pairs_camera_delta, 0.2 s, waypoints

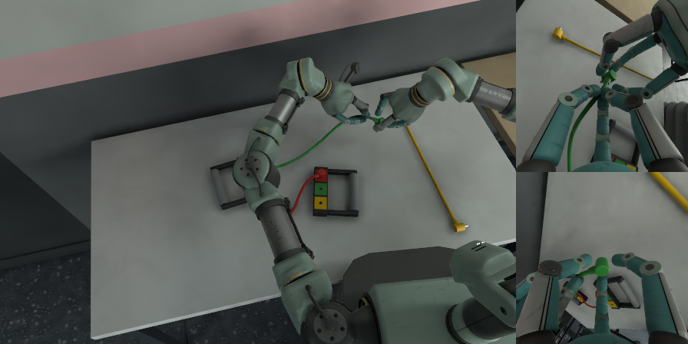R 351 -144 1120, -30 28 91, 28 94 -19, 35, tips 0 -25 147, 22 13 147, -22 13 146. L 294 -160 1112, 78 33 53, 55 3 -83, 2, tips 0 6 147, 11 -5 149, -9 -3 148. Base. Camera 1044, -7 -50 -86

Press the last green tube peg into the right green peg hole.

R: position x=+0 y=+0 z=+1 rotation rx=+0.1 ry=-0.1 rz=+0.0 grip=-10 thumb thumb_x=+0 thumb_y=+8 thumb_z=+0 index index_x=-7 index_y=-4 index_z=+0 middle middle_x=+6 middle_y=-4 middle_z=+0 | L: position x=+0 y=+0 z=+0 grip=-2 thumb thumb_x=+0 thumb_y=-6 thumb_z=-3 index index_x=-11 index_y=+5 index_z=-5 middle middle_x=+9 middle_y=+3 middle_z=-4 | base forward=+0 left=+0 turn_left=+0.0
